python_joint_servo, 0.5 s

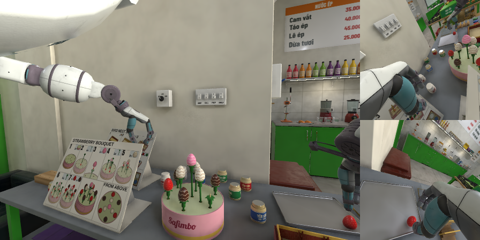R joints 102 69 -116 87 50 -42 73, 730 -596 97, 1 0 -100, 88 -48 0, 45, tips 21 25 153, 34 90 154, 9 90 154. L joints 112 54 -111 103 88 -38 6, 718 188 246, 0 0 -100, -71 70 0, 30, tips 21 -33 153, 34 -83 155, 9 -84 155. Torso joints 536. Base. Camera 34 -296 417, 92 37 -9, 37 -93 -2
right.servo_j([1.780, 1.199, -2.024, 1.512, 0.876, -0.730, 1.269])
right.gripper.move(0.045)
right.move_thumb(0.021, 0.025, 0.153)
right.move_index(0.034, 0.090, 0.154)
right.move_middle(0.009, 0.090, 0.154)
left.servo_j([1.958, 0.942, -1.930, 1.801, 1.531, -0.668, 0.102])
left.gripper.move(0.030)
left.move_thumb(0.021, -0.033, 0.153)
left.move_index(0.034, -0.083, 0.155)
left.move_middle(0.009, -0.084, 0.155)
torso.move(0.536)
base.move(0.000, 0.000, 0.000)

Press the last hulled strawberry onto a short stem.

right.servo_j([1.766, 1.195, -2.023, 1.509, 0.857, -0.722, 1.285])
right.move_index(0.034, 0.091, 0.154)
left.servo_j([1.957, 0.942, -1.930, 1.800, 1.533, -0.668, 0.101])
left.gripper.move(0.031)
left.move_middle(0.009, -0.083, 0.155)
